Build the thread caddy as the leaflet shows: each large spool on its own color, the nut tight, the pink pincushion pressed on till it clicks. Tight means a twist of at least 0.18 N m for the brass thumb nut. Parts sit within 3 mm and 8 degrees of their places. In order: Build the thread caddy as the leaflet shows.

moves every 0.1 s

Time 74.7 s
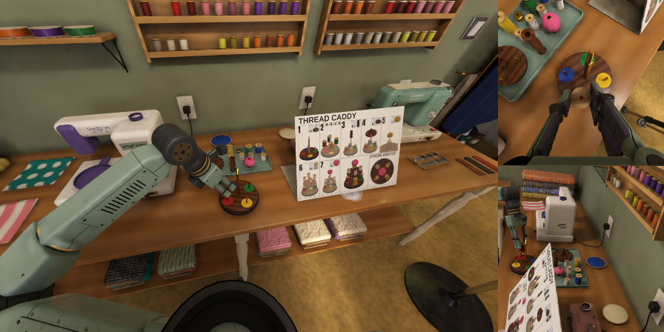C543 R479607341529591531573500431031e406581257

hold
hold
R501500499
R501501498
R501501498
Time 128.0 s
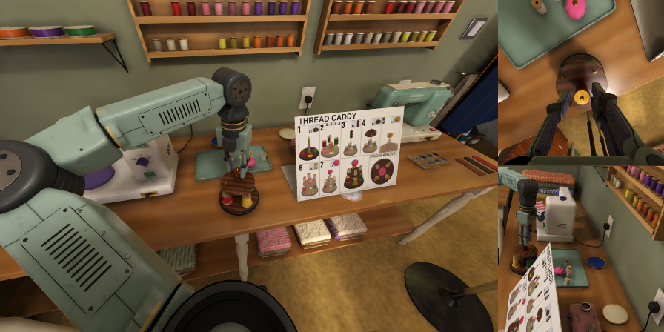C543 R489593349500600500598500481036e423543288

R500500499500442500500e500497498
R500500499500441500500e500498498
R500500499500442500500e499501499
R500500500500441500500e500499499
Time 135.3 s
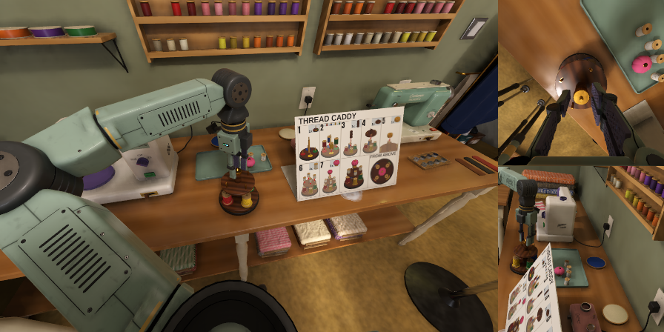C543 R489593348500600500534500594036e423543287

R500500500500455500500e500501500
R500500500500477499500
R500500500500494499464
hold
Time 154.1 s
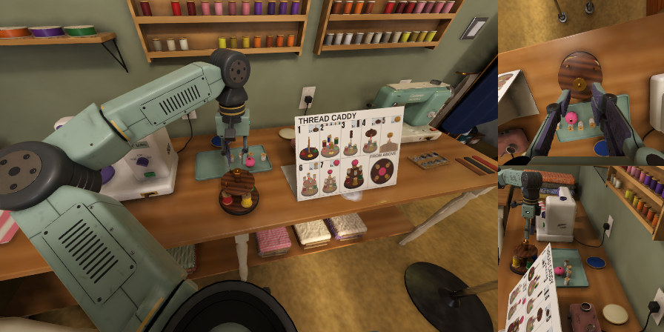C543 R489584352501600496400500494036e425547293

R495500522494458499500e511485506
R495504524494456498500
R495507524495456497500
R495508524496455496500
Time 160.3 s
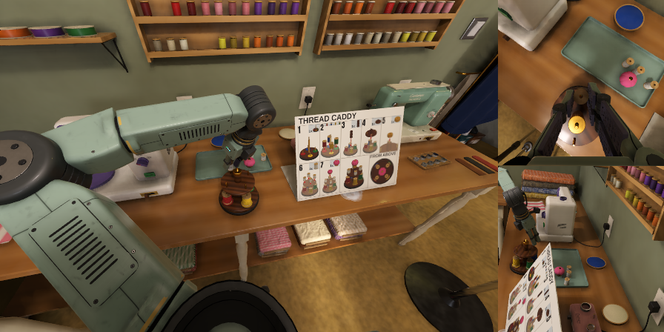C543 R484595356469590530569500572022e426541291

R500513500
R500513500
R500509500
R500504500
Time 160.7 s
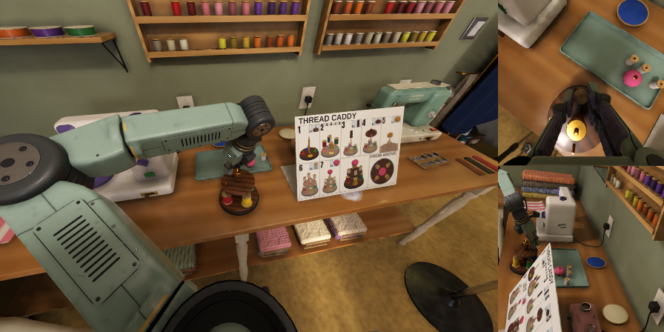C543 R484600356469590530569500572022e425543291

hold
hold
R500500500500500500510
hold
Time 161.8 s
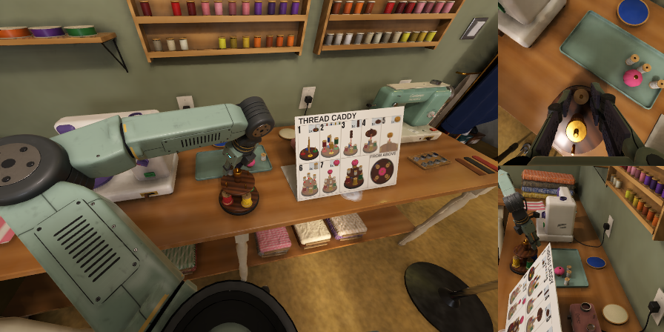C543 R484600356469590530569500572032e425543291

R501474501
R502472503500503500500
R505477507500508500500
R512489519500518500500
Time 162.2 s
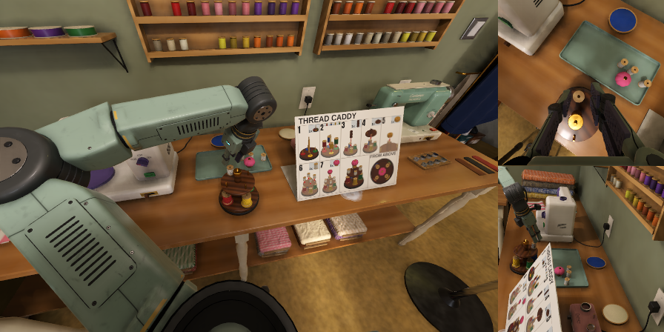C543 R485589358471590531573500568032e426539290

R521500531500530500500
R526509539501538500500
R529514543501542500500
R529517543501543500500e503534522
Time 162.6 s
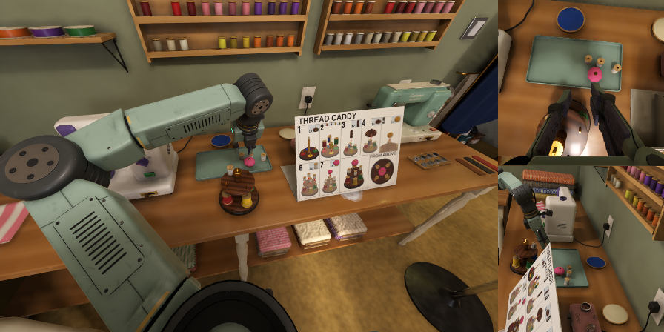C543 R495592374490590541598500522032e427548297

R530519543501543500500e505537523
R530521543501543500500
R530523543501543499500
R527527538501540499500
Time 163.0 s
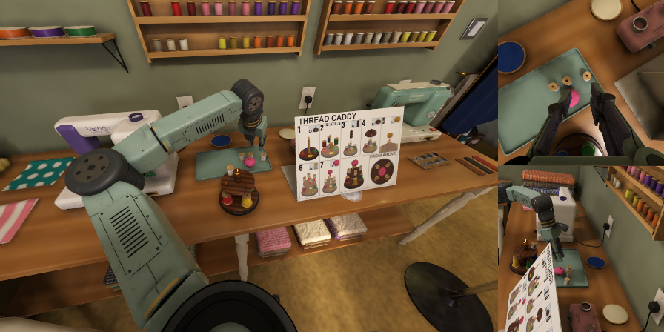C543 R508600392517591538591500459032e432563309

R523529532502534499500
R515529520502521499500
R506525508501509500500
R502514502
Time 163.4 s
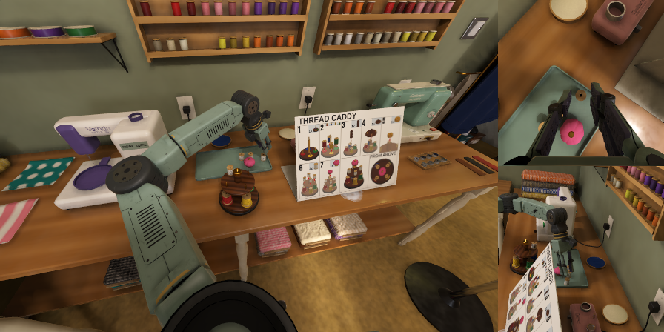C543 R514612401530590531573500431032e438573315

R501505500
hold
hold
R500513500
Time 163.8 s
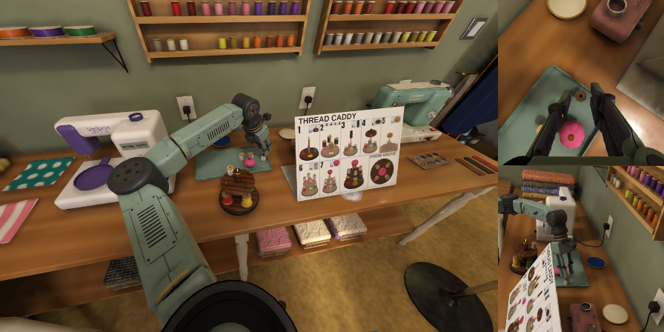C543 R514613402530590532572500431032e437573315

R500525500
R499525500
R500517500
R500509500
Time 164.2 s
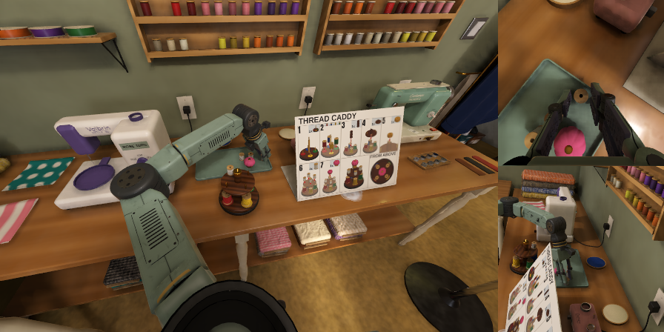C543 R514623402530590532572500431032e437578315

hold
hold
R500500500500500500467
hold
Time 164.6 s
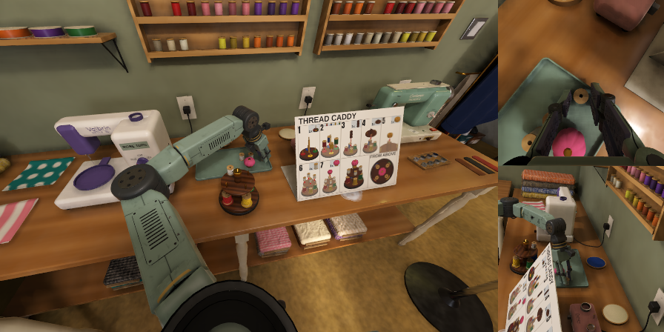C543 R514623402530590532572500431032e437578315

hold
hold
hold
hold
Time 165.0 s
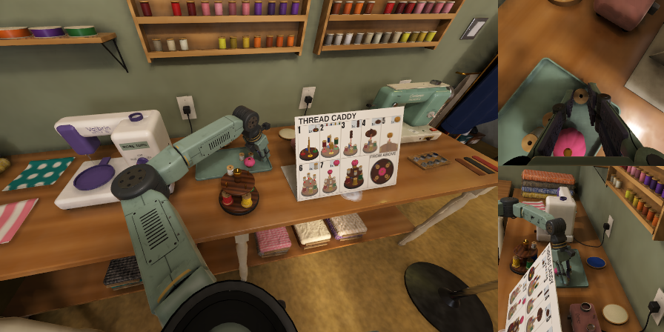C543 R514623402530590532572500431023e437578315

hold
hold
R500487500
R500474499
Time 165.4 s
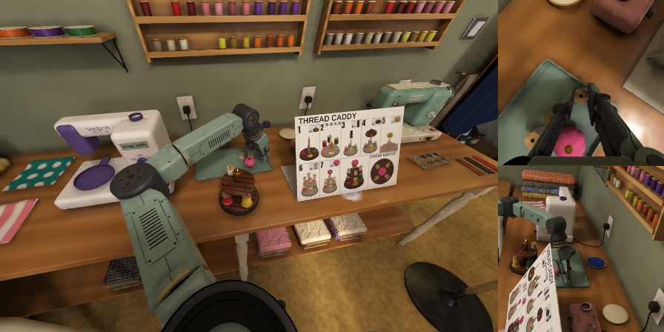C543 R514620402530590532572500431022e437577315

R498468496
R496468491500499500500
R492468479500497500500
R488467465500496500500
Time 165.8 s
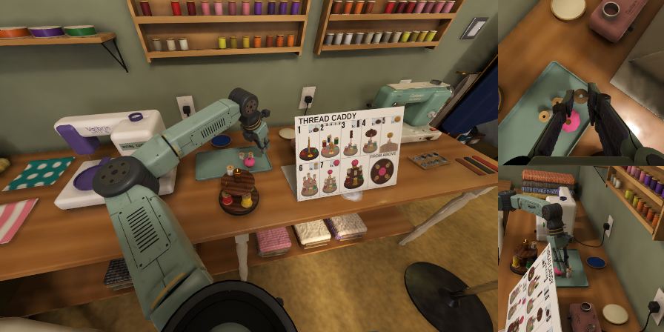C543 R512606395529590533575501433022e434570312

R485469457500496500500e475489473
R482470453499496500500e475489470
R482473452498496500500
R482474452499495500500
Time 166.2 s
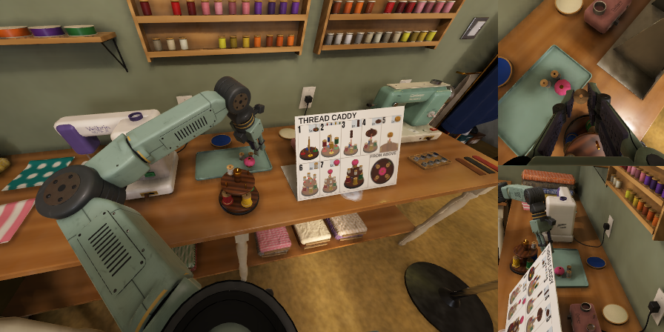C543 R505592374526590535579501439022e423564299

R482477452499495500500
R483482454499495500500
R487493462499496500500
R490504473499497500500
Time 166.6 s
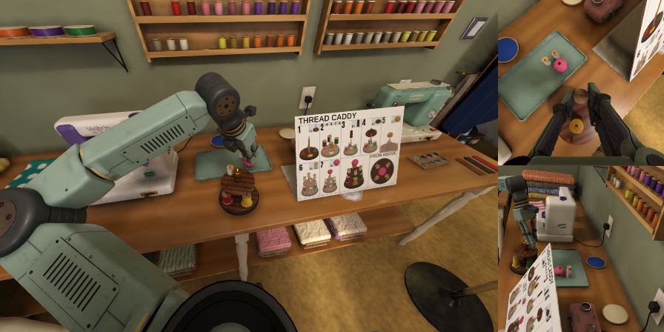C543 R498587357524590537583501444022e415560284

R495515486
R498519495
R500513499
hold
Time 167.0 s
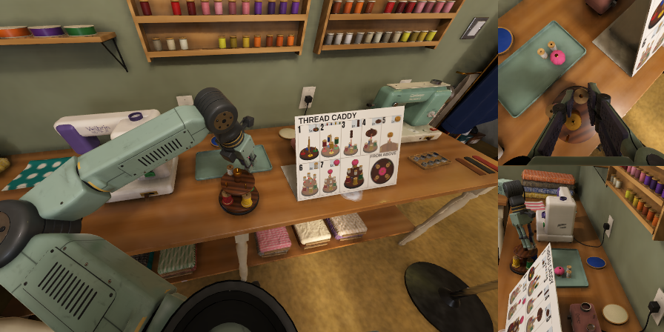C543 R498593354524590537583500445022e413564280

R500501500
hold
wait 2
R501501500
R501502501
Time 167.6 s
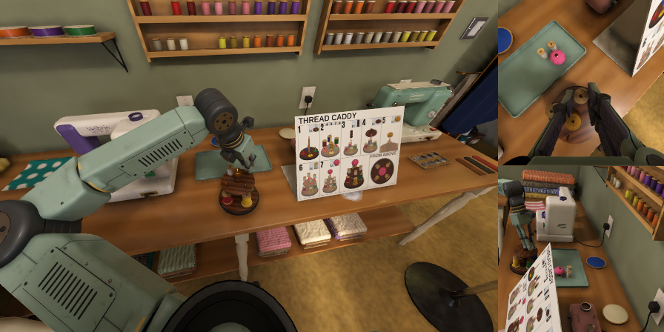C543 R497593354524590537583500445022e413564280

R500504501
R500506500
R500510499
R500513499
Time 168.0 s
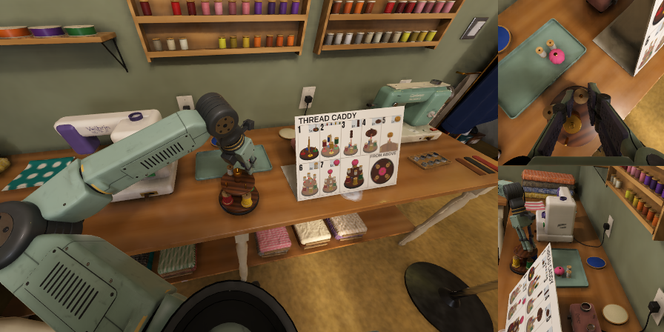C543 R498596354524590537583501445022e413565280

R500513500
R500508501
R500504500
hold
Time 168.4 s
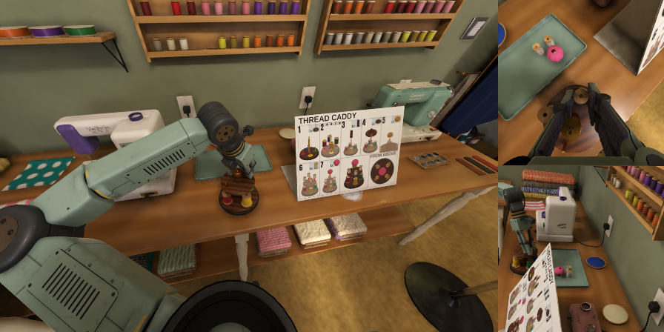C543 R498600354524590537583500445022e412567280

hold
hold
R500500500500500500510
hold
hold
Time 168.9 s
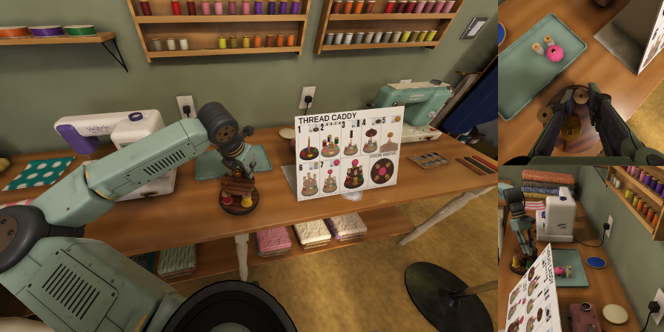C543 R498600354524590537583500445026e412567280

hold
hold
hold
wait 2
R500486500
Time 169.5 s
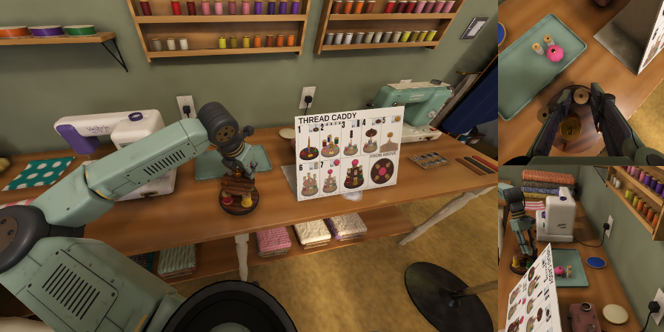C543 R498599354524590537583500445032e412567280

R500472501
R501470504500498500500
R501477511499495500500
R502490528499489500500
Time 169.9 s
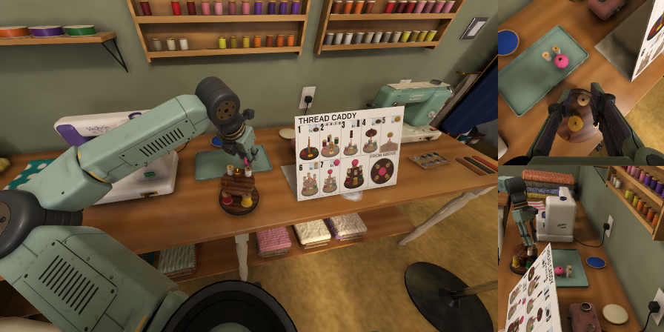C543 R498588357522590537585500448032e415560282

R504501543500483500497
R504511555501478500500e523489535
R504517560501475500500
R504522560501474500500
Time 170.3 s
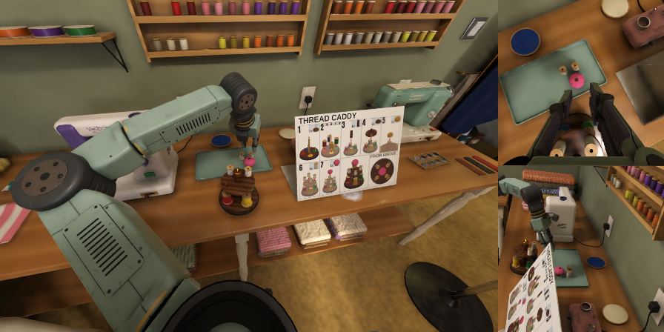C543 R499593382509590542598500480029e424555297

R504524557501476500500
R504528552501478500500
R503531541501482500500
R501531524501490500500
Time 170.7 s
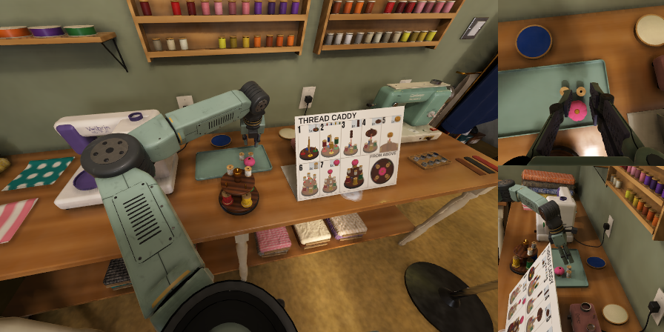C543 R501605402496591542600500510029e437556312

R500528510501496500500
R500517502
R501506500
hold
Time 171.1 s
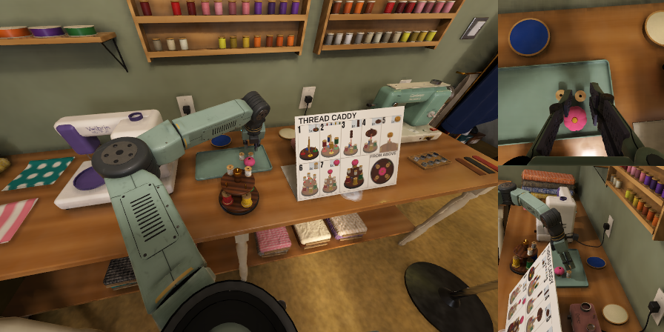C543 R501611403495590543599500511029e439559314

hold
R499510500
R499520500
R499523500
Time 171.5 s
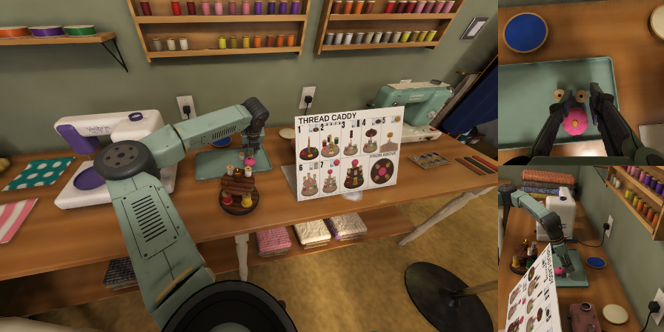C543 R501615403495590543599500511029e438561314

R500521499
R500516500
R500512500
R500507500
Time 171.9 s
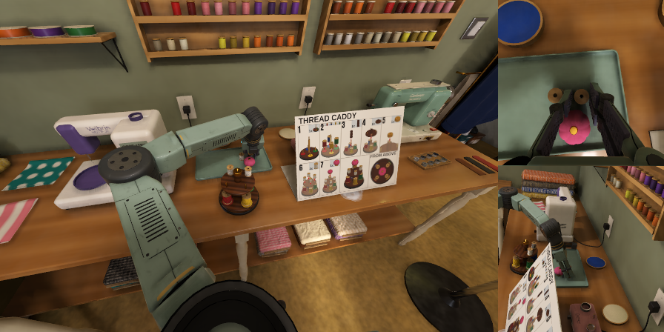C543 R501623403495590543599500511029e438565314

hold
hold
R500499500500500500470
hold
hold
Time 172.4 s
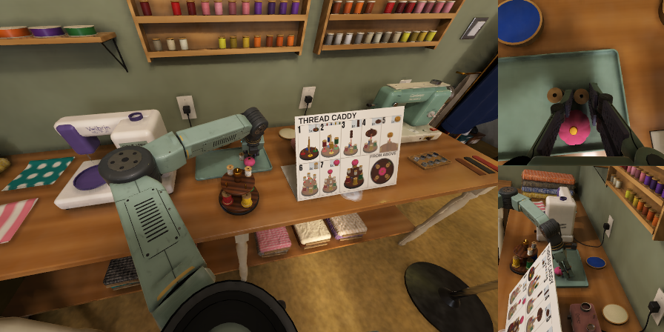C543 R501623403495590543599500511027e438565314

hold
hold
hold
hold
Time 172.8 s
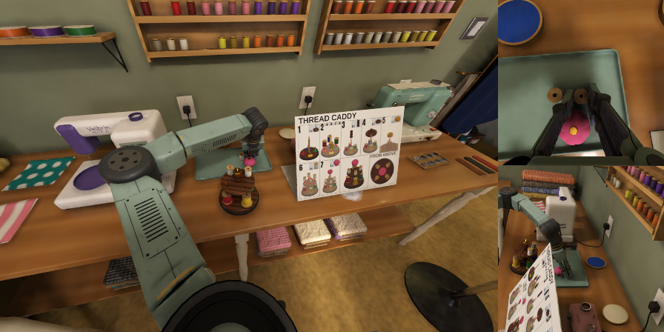C543 R501623403495590543599500511022e438565314

hold
R500486500
R500472499
R499464497500501500500
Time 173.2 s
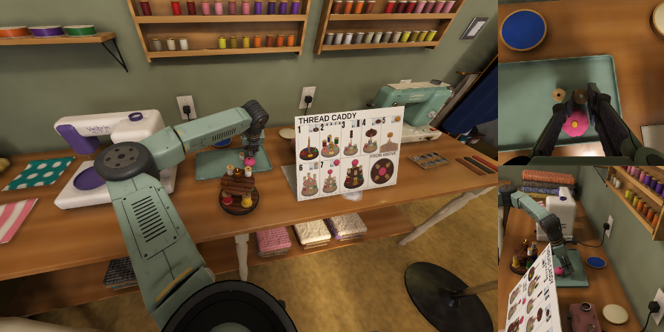C543 R501615402496590543599500511022e438562314

R497463493500502500500
R493461481500507500500
R488460469500511500500
R485462460500514500500
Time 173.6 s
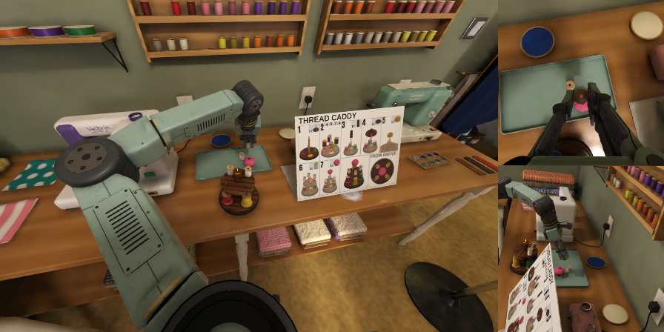C543 R498600395500590544600500501022e432554306

R484464456499516500500e471494463
R483468452499517500500e471500461
R482472449499517500500e472503459
R482478448499517500500e474507458
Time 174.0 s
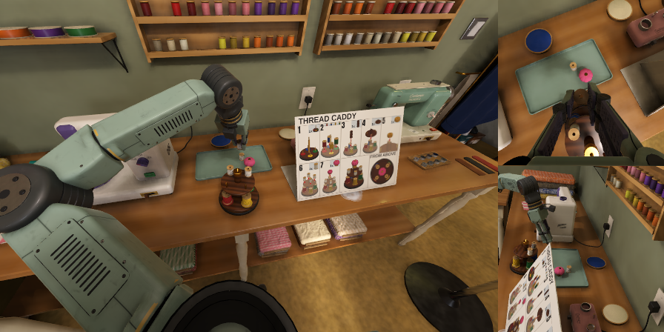C543 R490585371511590543597500474022e420554289

R482484446499518500500e476513457
R482494443499518500500e477521455
R482503444499517500500e479527454
R485513453499514500500e484531461
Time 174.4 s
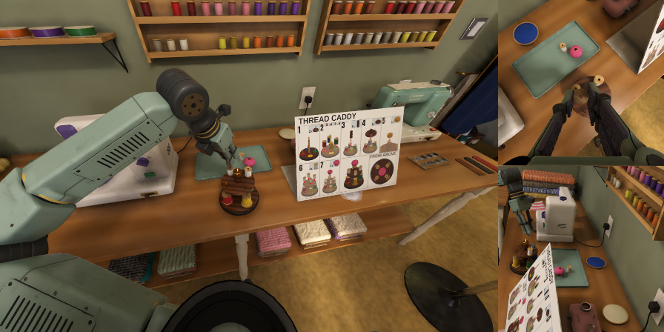C543 R483582350520589540588501453022e410562269

R490521465499511500500
R495525481
R498524492
R500515498499501500500
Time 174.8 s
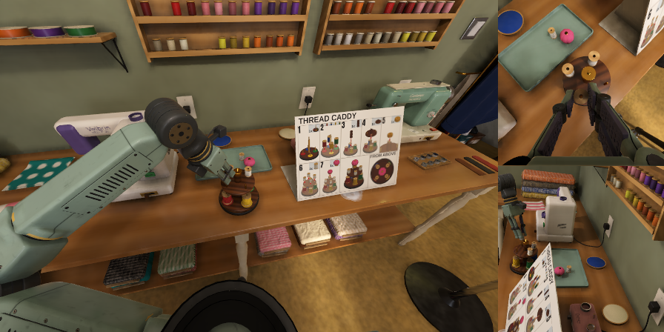C543 R480592341524590537583500445022e406572259

hold
hold
hold
R500501500
R500503500
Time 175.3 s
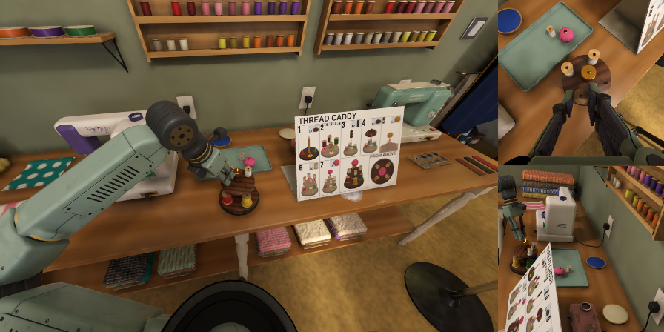C543 R480593340524590536583500444022e406573259

R500505499
R500506500
R500510500
R500513500
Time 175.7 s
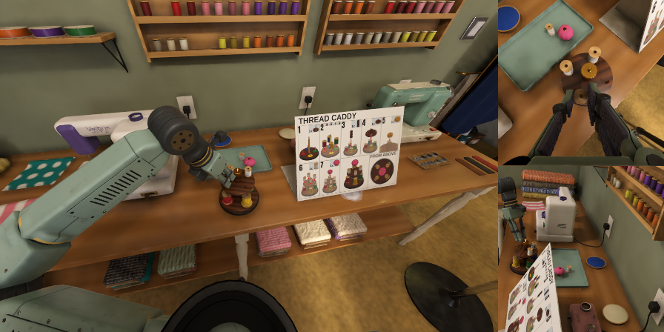C543 R480596340524590536583500444022e406575259

R500512500
R500508500
hold
R500501500
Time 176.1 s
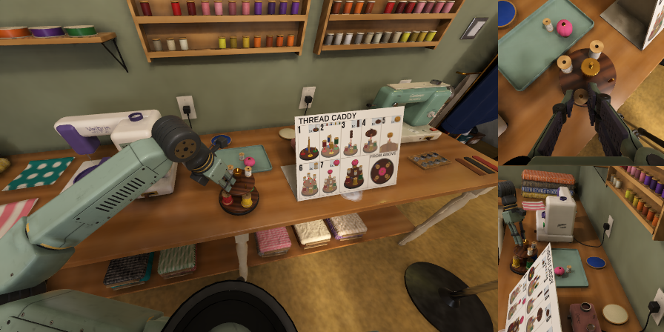C543 R480600340524590536583500444022e406577258

hold
hold
R500500500500500500510
hold
hold
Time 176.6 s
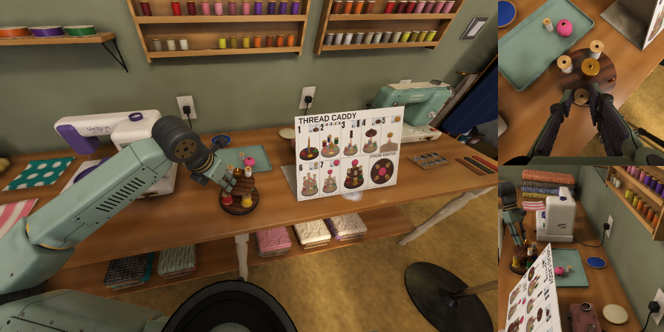C543 R480600340524590536583500444032e406577258

hold
hold
hold
R500485500
R500471501500499500500
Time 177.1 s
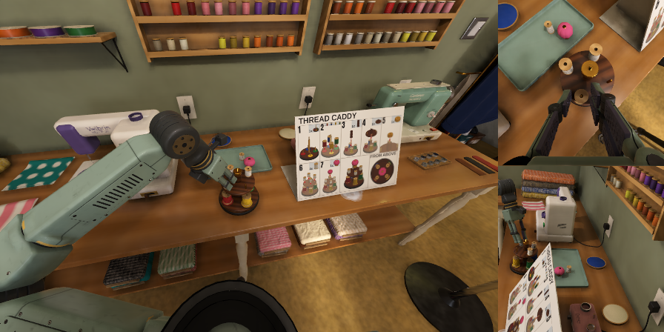C543 R480596340524590537583500445032e406576258

R500469506500496500500
R499474515500492500500
R498480533500482500500
R498486549500471500500
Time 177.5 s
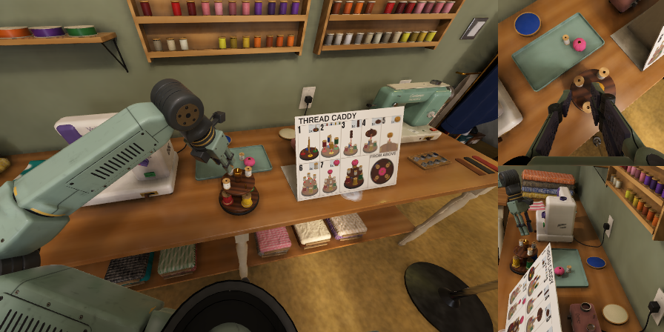C543 R480586348519590539590500457032e408564265

R501494560500463500500
R505502563500460500500e530462553
R510512561500459500500
R514520558501458501500e543480561
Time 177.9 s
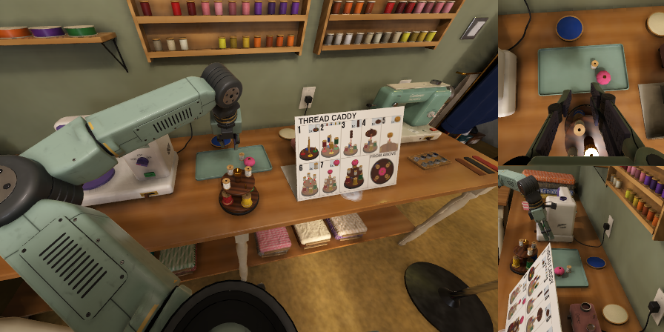C543 R482588377491591541598500521032e420548287

R517526557502457501500e548500567
R518530552501460501500e551513564
R517536546501464500500
R515538537501470501500
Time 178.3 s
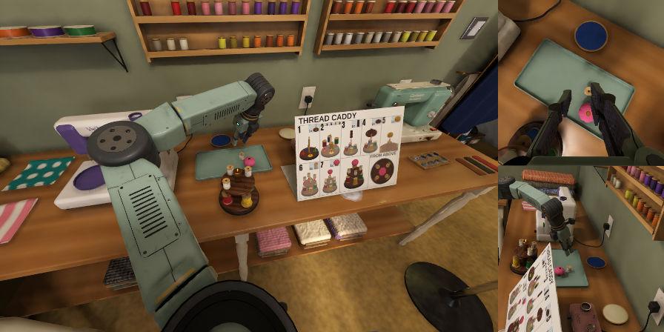C543 R489601398470591530571500571033e442550314

R509535522501482501500e529511524
R504531509501493500500e511508510
R500518501
R500507499501500500500
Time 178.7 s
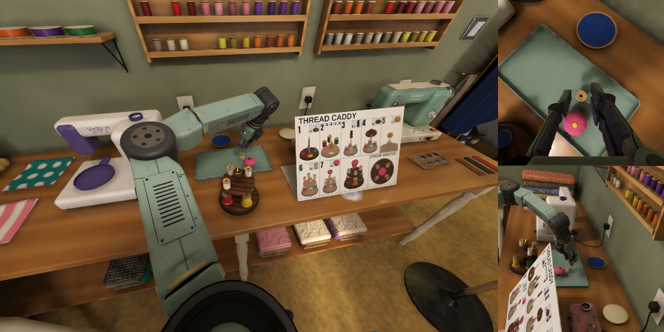C543 R491611402466590526562501578032e450554320

hold
hold
R500510501
R500519501
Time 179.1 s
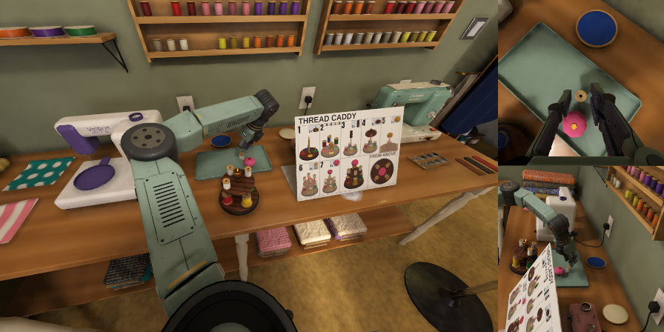C543 R491614403466590527562500578033e449555321

R500523500
R500521500
R500516500
R500512500
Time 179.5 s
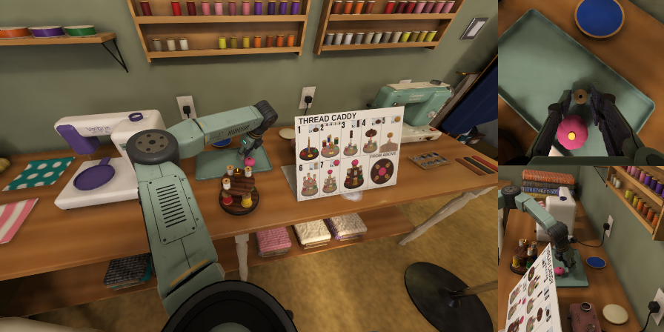C543 R491622403466590527562500578032e449559321

R500506500
R500502500
hold
R500500500500500500467
hold
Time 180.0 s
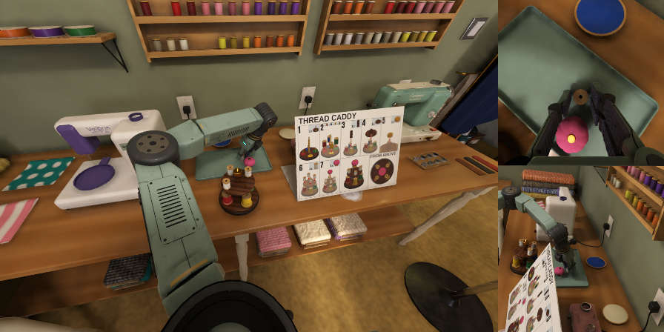C543 R491623403466590527562500578032e449560322

hold
hold
hold
hold
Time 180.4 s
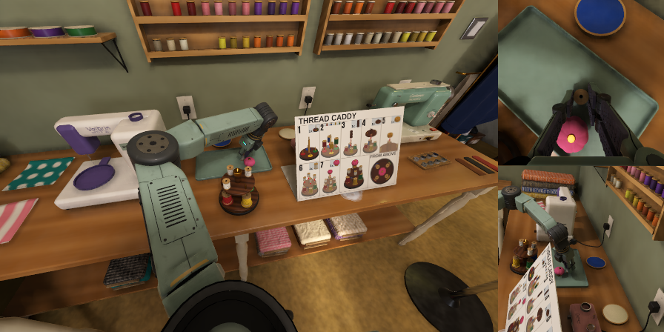C543 R491623403466590527562500578023e449560322

hold
hold
R500486500
R500472499
